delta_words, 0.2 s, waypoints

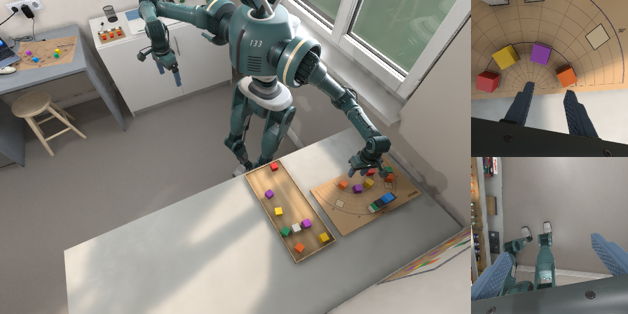R -307 695 880, 0 100 0, -72 0 70, 110. L 491 939 523, 0 100 -1, -99 0 -13, 42. Base. Camera 1050, -3 83 55, 100 3 0

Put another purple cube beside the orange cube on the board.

R right 0 L left 53 down 2 near 7 ccw 5 B500500500
